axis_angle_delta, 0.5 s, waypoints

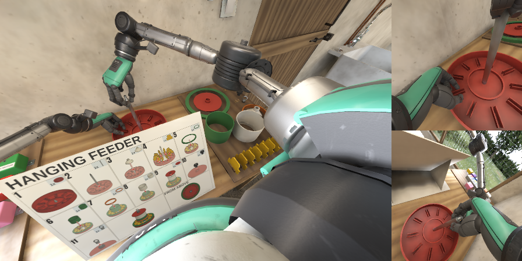R 532 -35 193, -1 2 -100, -43 90 3, 10, tips 15 38 125, 24 62 126, 7 63 125, -10 40 66, -21 39 59. L 568 46 28, -22 -36 -91, -87 48 2, 5, tips 15 -32 124, 15 -61 125, 6 -44 74, -10 -40 66, -22 -39 60. Base. Head -31 50. Camera 88 -40 518, 50 -33 -80, -52 -85 3

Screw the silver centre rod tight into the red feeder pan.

right position: -0.1 0.0 0.1; rotation: 0.00 0.00 -1.00 29.5; gripper: 0.0; thumb: 0.1 1.0 -0.4; index: -0.1 -0.7 -0.2; middle: -0.1 -0.5 -0.2; ring: 0.0 0.0 -0.3; little: 0.0 0.0 -0.3
left position: 0.0 0.0 0.0; gripper: 0.5; thumb: 0.0 0.0 0.0; index: -0.1 0.0 0.0; middle: 0.0 0.0 0.0; ring: 0.0 0.0 0.0; little: 0.0 0.0 0.0
base: 0.0 0.0 0.0
